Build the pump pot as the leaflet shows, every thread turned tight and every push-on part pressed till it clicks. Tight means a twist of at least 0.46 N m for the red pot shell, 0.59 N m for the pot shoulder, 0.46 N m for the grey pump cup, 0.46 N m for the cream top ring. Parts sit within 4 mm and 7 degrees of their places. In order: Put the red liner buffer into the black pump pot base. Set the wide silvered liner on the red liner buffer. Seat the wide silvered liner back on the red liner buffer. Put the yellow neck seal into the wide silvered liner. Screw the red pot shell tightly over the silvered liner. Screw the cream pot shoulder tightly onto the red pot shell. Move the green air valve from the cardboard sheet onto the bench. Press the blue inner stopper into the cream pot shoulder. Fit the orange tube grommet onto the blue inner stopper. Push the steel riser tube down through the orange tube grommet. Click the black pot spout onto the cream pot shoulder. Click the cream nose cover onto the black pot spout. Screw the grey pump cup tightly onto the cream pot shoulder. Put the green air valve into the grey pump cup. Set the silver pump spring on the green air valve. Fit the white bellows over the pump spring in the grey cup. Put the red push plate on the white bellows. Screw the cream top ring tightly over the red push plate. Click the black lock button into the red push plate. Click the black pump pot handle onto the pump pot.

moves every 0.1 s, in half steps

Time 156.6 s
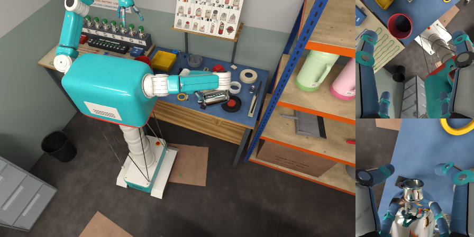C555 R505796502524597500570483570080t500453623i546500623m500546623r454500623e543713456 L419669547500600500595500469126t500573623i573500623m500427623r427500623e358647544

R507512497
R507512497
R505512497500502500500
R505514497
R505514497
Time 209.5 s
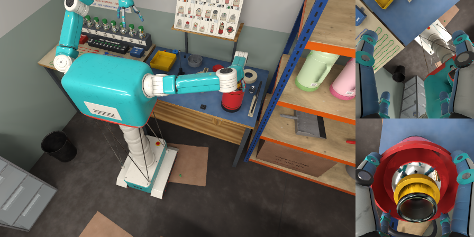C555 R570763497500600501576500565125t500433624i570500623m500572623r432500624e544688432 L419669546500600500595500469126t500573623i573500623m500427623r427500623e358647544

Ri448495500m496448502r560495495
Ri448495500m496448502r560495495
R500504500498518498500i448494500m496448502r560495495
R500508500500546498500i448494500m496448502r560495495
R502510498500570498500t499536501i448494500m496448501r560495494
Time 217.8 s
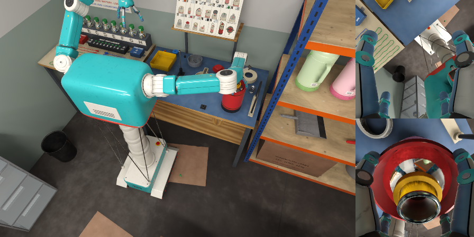C555 R570765497500600501462501407126t500431624i573500622m500571623r433500624e544691432 L419669546501600500595499468126t500573623i573500623m500427623r427500623e358647544

R502528498500564500500t500521503i469500506m500470505r531500503
R503530496500566500500t500522503i468500506m500469505r532500503
R501532496500566500500t500523504i466500506m500467505r534500503
R501534496498566500500t500524503i464500506m500465505r536500502
R501534496498564500500t500525503i463500506m500464505r537500502
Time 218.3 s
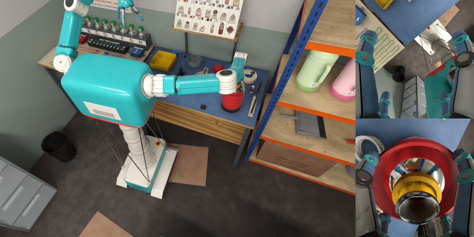C555 R570765497500600501416500445126t500432624i573500622m500571623r433500624e544692433 L419669546501600500595499469126t500573623i573500623m500427623r427500623e358647544

R501536496500564500500t500527504i461500506m500462505r539500502
R499536496500566500500t500528503i459500505m500461504r540500501
R499536496498566500500t500529503i457500505m500459504r542500501
R499536496498566500500t500530503i456500505m500457504r544500500
R497536495500564500500t500531503i454500504m500456503r545500500
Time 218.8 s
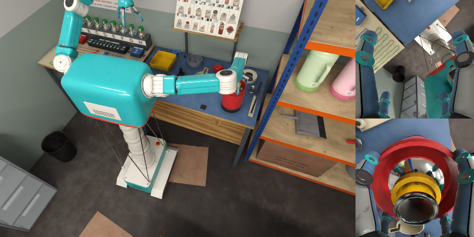C555 R570765497500600501400500503126t500432624i573500622m500571623r434500624e544692433 L419669546501600500595499469126t500573623i573500623m500427623r427500623e358647544

R497536495500564500500t500532503i453500504m500454503r547500499
R496538497498566500500t500534502i451500503m500452502r548500498
R496538497498566500500t500535502i450500503m500451502r550500498
R494536497500564500500t500536502i448500502m500449501r551500497
R494536497498564500500t500537502i447500502m500448501r553500497
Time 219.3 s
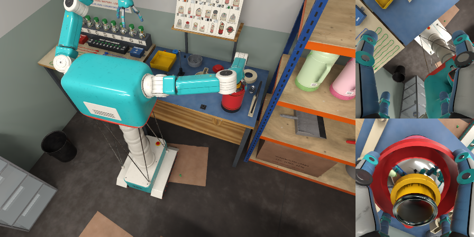C555 R571765497500600501419499559125t500432623i572500622m500570623r434500624e544692433 L419669546501600500595499469126t500573623i573500623m500427623r427500623e358647544

R494538499498566500500t500538502i445500501m500446500r554500496
R494538499500566500500t500539502i444500501m500445500r555500496
R494536499500566500500
R497536504500566500500
R502536502500568500500
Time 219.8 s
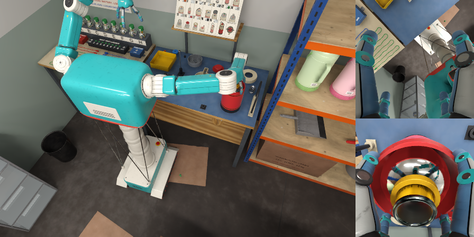C555 R570765496500600501466499594125t500431623i572500622m500570623r434500624e544692432 L419669546501600500595499469126t500573623i573500623m500427623r427500623e358647544

R508506501500494500500 L510502502
hold
hold
hold
R504508499
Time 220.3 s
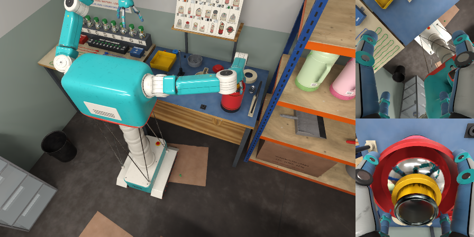C555 R570765496499600501463499593125t500432624i572500622m500570623r434500624e544691432 L419669546501600500595499469126t500573623i573500623m500427623r427500623e358647544

R504504499500500500500
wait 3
Rt500536502i447500502m500448501r553500497
Rt500518503i474500506m500475505r526500503
Rt500499500i500500501m500500501r500500501
Rt500498500i501500500m500501500r498500500
Rt500497500i502500499m500502499r498500500
Rt500497500i502500499m500502499r497500500
Rt500494497i504500497m500505497r493500497
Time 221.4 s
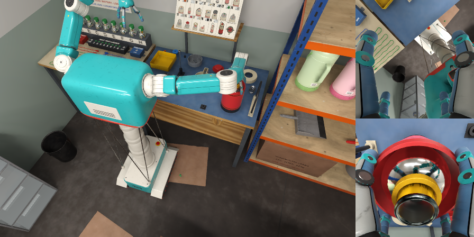C555 R570765496499600500463499593126t500427623i576500621m500574622r430500624e544691432 L419669546501600500595499469126t500573623i573500623m500427623r427500623e358647544

Rm500506497r493500497
Rt500497498i502500499m500503498
Ri499500501m500500501
Rm500499501
hold
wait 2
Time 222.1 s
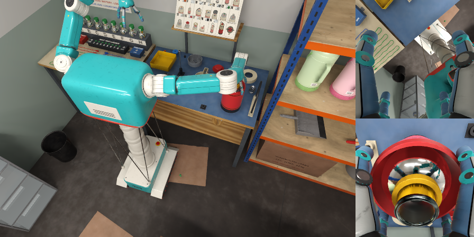C555 R570765496500600500463499593126t500423621i578500620m500578621r424500621e544691432 L419669546500600500595499469126t500573623i573500623m500427623r427500623e358647544

R504480499
R502456498500502500500
R502442498
R500440500500498500500t500502501i497500501m500497501r502500501
R491450515500488502500t500505502i492500503m500491504r508500503
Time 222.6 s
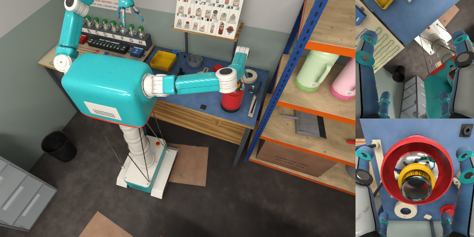C555 R570754497500600500463500593126t500423621i577500621m500577621r424500621e543687431 L419669546500600500595500469126t500573623i573500623m500427623r427500623e358647544

R478464533500478502500t500502501i498500501m500498501r502500501
R459478558500466500500t500507503i491500504m500489504r510500504
R442490575500458500500t500499500i502500500m500502499r497500499
R430502585500452500500r497500499
R423514586500444500500
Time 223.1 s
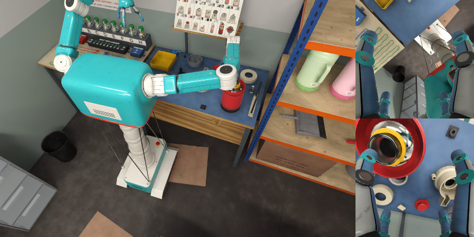C555 R557748513500600500435500576126t500426623i573500623m500572623r428500623e545691440 L419670546500600500595500469126t500573623i573500623m500427623r427500623e358647544

R423536575500434500500
R425556566500428500500
R428572560500426500500
R435582557500426500500
R441584558500430500500
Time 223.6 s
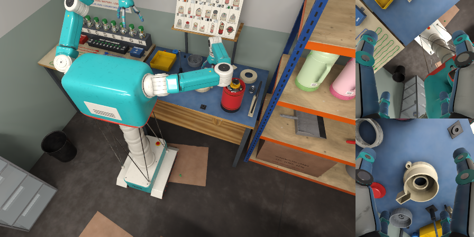C555 R536763531500600500402500519126t500425622i574500622m500574622r426500622e544704457 L419669546500600500595500469126t500573623i573500623m500427623r427500623e358647544

R444584561500436500500
R446582559500438500500
R456576553500442500500
R471564535500454500500
R484548519500466500500
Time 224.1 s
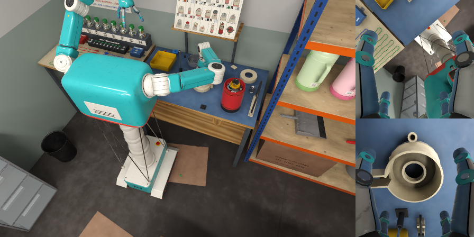C555 R523783546500600500406500465126t500425622i574500622m500574622r426500622e536717474 L419670546501600500595499469126t500573623i573500623m500427623r427500623e358647544

R493528507500480500500
hold
hold
hold
R501524496500510500500
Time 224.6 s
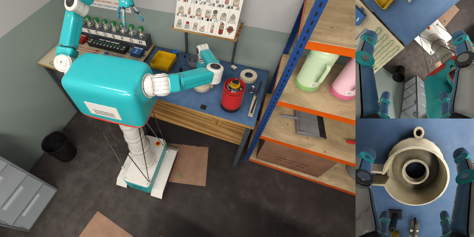C555 R522787547500600500409500458126t500425622i574500622m500574622r426500622e535719475 L419669546500600500595499469126t500573623i573500623m500427623r427500623e358647544

R499544496500518500500t500503501i497500501m500498501r502500501
R501548496500514500500t500506502i493500502m500496501r506500502
R502540498502506500500t500503501i498500501m500498501r502500501
R502526498
hold
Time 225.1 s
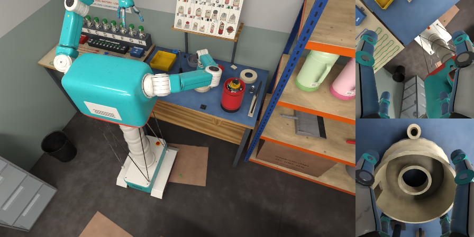C555 R522796547500600500406500465126t500429623i572500623m500572623r428500623e533724476 L419670546500600500595500469126t500573623i573500623m500427623r427500623e358647544

Rt500499500
Rt500504500i496500500m500495500r504500500
hold
Rt500504500i496500500m500495500r504500500
Rt500503500i497500500m500496500r504500500
Rt500503500i496500500m500495500r504500500
Rr504500500
Rt500499500i501500500m500499500r499500500
Rt500513503i481500503m500479503r520500503
Rt500528502i459500500m500459499r541500500
Rt500538499i445500493m500445492r555500493
hold
R500502498i446500493m500445492
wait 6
R500502500
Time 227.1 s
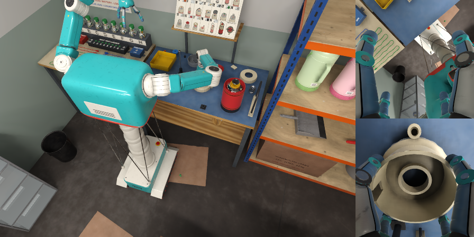C555 R521796547500600500406500465113t500436624i563500624m500563623r437500624e533724476 L419670546500600500595500469126t500573623i573500623m500427623r427500623e358647544

hold
hold
hold
R500480498500490500500
R501456496500478500500
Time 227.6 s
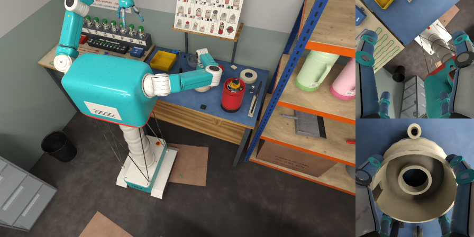C555 R521793547500600500408500460113t500437624i563500624m500563623r437500624e534723476 L420670546500600500595500469126t500573623i573500623m500427623r427500623e358647544

R504428491500454500500
R505410483498430500500
R509396475498414500500
R510392467498406500500
R513394462498404502500
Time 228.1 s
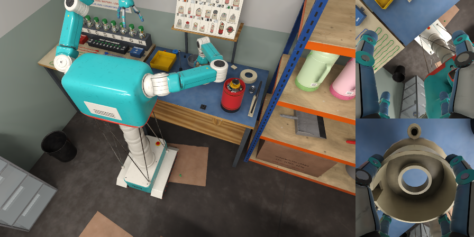C555 R523767541501600500458500409113t500437624i563500624m500563623r437500624e540709469 L419670546500600500595500469126t500573623i573500623m500427623r427500623e358647544

R518396459498404502500
R522398455498404502500
R527402452498402500500
R538406450498402500500
R546412447498402502500
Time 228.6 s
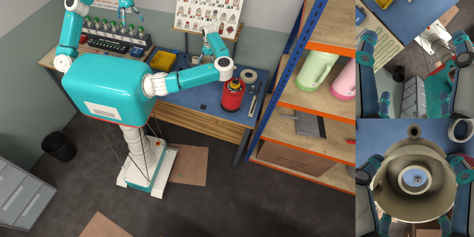C555 R530739529501600500547500412113t500437624i563500624m500563623r437500624e544694456 L419670546500600500595500469126t500573623i573500623m500427623r427500623e358647544

R557418445498402502500
R568426441498402502500
R578442439498404502500
R587458437498402502500
R589480433498402500500
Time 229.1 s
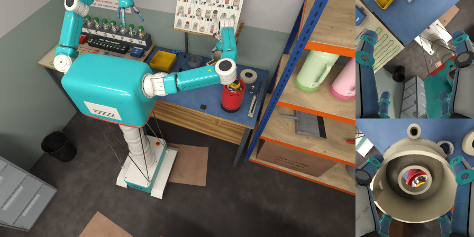C555 R551723513500600500599500483113t500437624i563500624m500563623r437500624e544684442 L419670546500600500595499469126t500573623i573500623m500427623r427500623e358647544

R588500431498402500500
R582524432498404500500
R573542436498408502500
R551554452498428502500
R532558471498450500500
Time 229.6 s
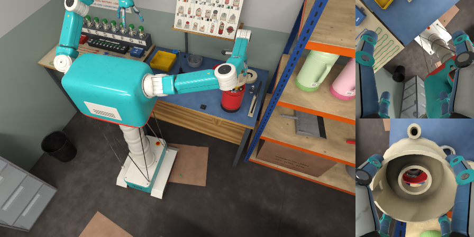C555 R569732497500600500582500557113t500437624i563500624m500563623r437500624e542681430 L419669546500600500595500469126t500573623i573500623m500427623r427500623e358647544

R515556486500474500500
R505550495500492500500
R502530498
R502512498
hold
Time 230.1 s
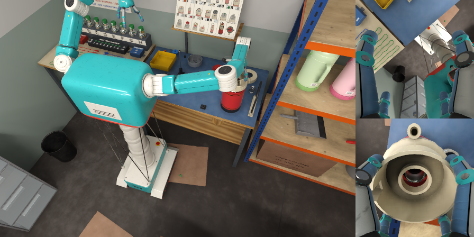C555 R570740496500600500578500563113t500437624i563500624m500563623r437500624e542682429 L419670546500600500595500469126t500573623i573500623m500427623r427500623e358647544

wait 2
R502504500
R502508500
R502510500
R502510498
R502508498
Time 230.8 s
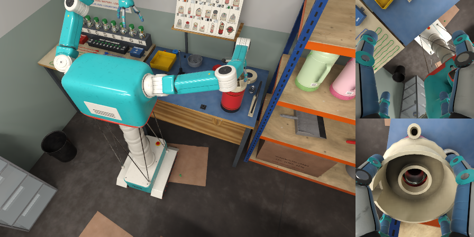C555 R569742497500600500578500562113t500437624i563500624m500563623r437500624e542683429 L419670546500600500595500469126t500573623i573500623m500427623r427500623e358647544

R502508498
R502508498
R502508498
R502510498
R502510498
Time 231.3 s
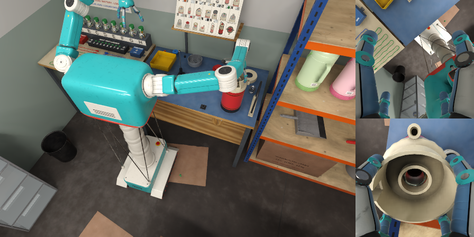C555 R569744497500600500578500562113t500437624i563500624m500563623r437500624e542683429 L419670546500600500595500469126t500573623i573500623m500427623r427500623e358647544

R502508498
R504510499
R504512499
R504510499
R502508498
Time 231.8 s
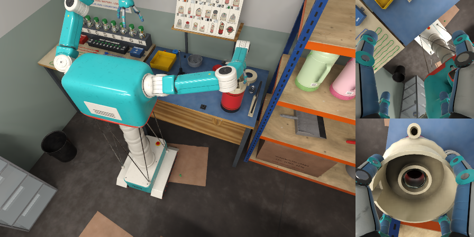C555 R569746497500600500578500562113t500436624i563500624m500563624r437500624e543684430 L419670546500600500595500469126t500573623i573500623m500427623r427500623e358647544

R502510498
R502512498
R502514500
R504500499 L504500499
hold
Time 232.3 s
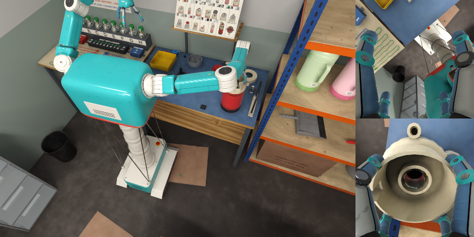C555 R569746496499600500578501562113t500436624i563500624m500563624r437500624e543684430 L419670546501600500595500469126t500573623i573500623m500427623r427500623e358647544

hold
hold
hold
R502502498501500496500
R502504500501514496500
R502508500501540496500
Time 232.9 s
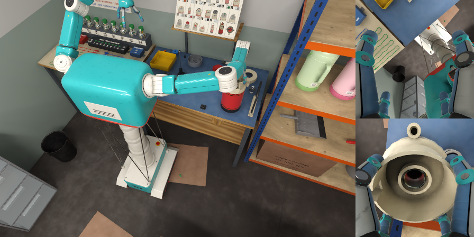C555 R569746497499600500583500556113t500436624i563500624m500563624r437500624e543684430 L419669546501600500595499469126t500573623i573500623m500427623r427500623e358647544

R502510500501564496500t500537499i447500493m500445491
R502512498501582496500
R504512499501592496500
R504512499501596496500
R502514500501596496500
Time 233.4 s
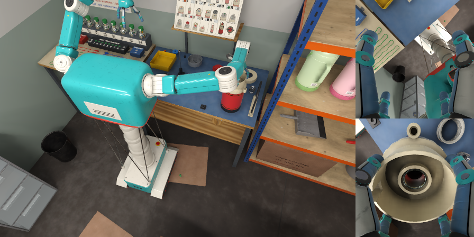C555 R569746497499600501598501480113t500436624i563500624m500563624r437500624e543684430 L419670546501600500595499469126t500573623i573500623m500427623r427500623e358647544

R502514500501596496500
R502514498501596496500
R504512499499596496500
R502512500498596498500
R502514500498594498500
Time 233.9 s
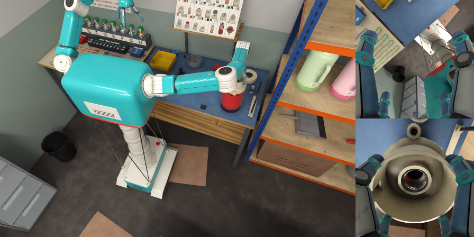C555 R569746497499600501546501411113t500436624i563500624m500563624r437500624e543684430 L419670546501600500595499469126t500573623i573500623m500427623r427500623e358647544

R502514498499594496500
R502514498499596496500
R502512498500596498500
R502514498500596498500
R502514500498596498500
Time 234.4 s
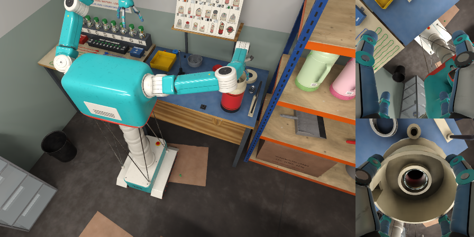C555 R569747496500600501460501408113t500436624i563500624m500563623r437500624e542684429 L419669546501600500595499469126t500573623i573500623m500427623r427500623e358647544

R502514500498596500500
R502514500500594500500
R502514500500594498500
R502514500500596498500
R502514500500596500500
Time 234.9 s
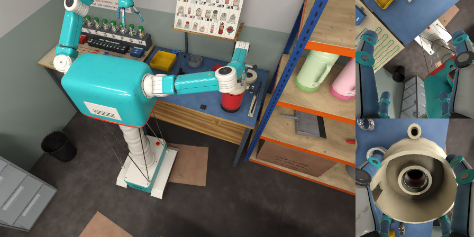C555 R569747496501600501404501473113t500436624i563500624m500563623r437500624e543684429 L419669546501600500595499469126t500573623i573500623m500427623r427500623e358647544

R502512500500596500500
R502514500500596498500
R502514500500594498500
R502512498502594498500
R502512500502596498500
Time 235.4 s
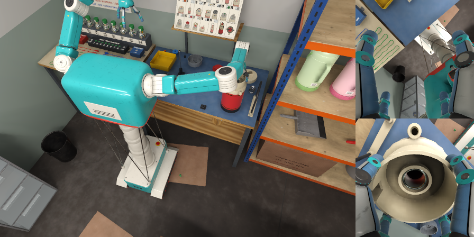C555 R569747496501600500418500557113t500436624i563500624m500563623r437500624e543684429 L419670546501600500595499469126t500573623i573500623m500427623r427500623e358647544

R502514500500596498500
R502514500500594498500
R502514500502594498500
R502512500502584498500
R502512500500570498500
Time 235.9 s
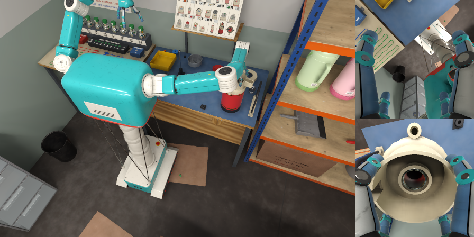C555 R569747496500600500487500599113t500436624i563500624m500563624r437500624e543685430 L419669546501600500595499469126t500573623i573500623m500427623r427500623e358647544

R502514500500544498500
hold
hold
hold
R504504499500500500500t500521502i470500501m500468501r530500501
R502506500t500502501i497500501m500497501r503500501
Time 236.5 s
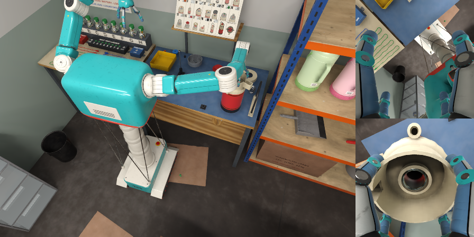C555 R569747496499600500500500600114t500436624i563500624m500563624r437500624e543685430 L419670546501600500595499469126t500573623i573500623m500427623r427500623e358647544

R502506500t500499500i501500500m500501500r499500500
Rt500498500i502500500m500502500r498500500
Rt500497500i503500500m500503500r497500500
Rt500495500i505500500m500504500r496500500
Ri504500500r495500500
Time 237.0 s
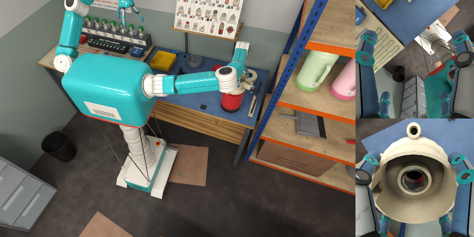C555 R569748497500600500500500600126t500430623i570500624m500568623r431500624e543685430 L419670546500600500595500469126t500573623i573500623m500427623r427500623e358647544

Rt500499500i501500500m500502500r498500500
Rm500501500
hold
Ri500500499r500500499
hold
R504502499
Ri501500500
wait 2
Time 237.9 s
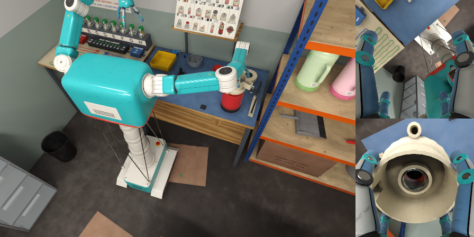C555 R570748497500600500500500600126t500430623i570500623m500570623r430500623e543685430 L419670546500600500595500469126t500573623i573500623m500427623r427500623e358647544

R502494498
R502482498
R502478498
R502478498500496500500
R502480498500474500500
